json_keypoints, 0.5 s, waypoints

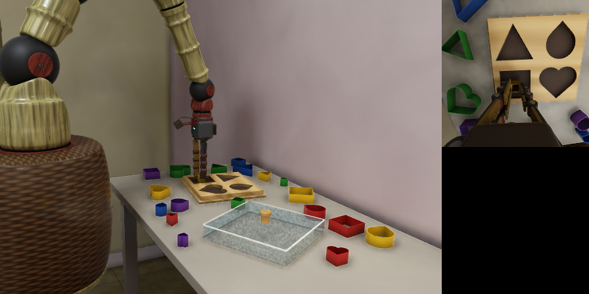R 562 140 51, 0 0 -100, -20 -98 0, 20. Base. Camera -90 -1054 446, 51 83 -22, 86 -52 2
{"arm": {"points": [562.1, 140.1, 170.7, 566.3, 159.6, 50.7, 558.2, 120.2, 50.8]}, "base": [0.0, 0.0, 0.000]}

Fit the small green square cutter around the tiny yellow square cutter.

{"arm": {"points": [562.4, 141.1, 169.1, 568.1, 167.0, 48.9, 557.0, 112.9, 49.4]}, "base": [-0.1, -0.2, 0.000]}
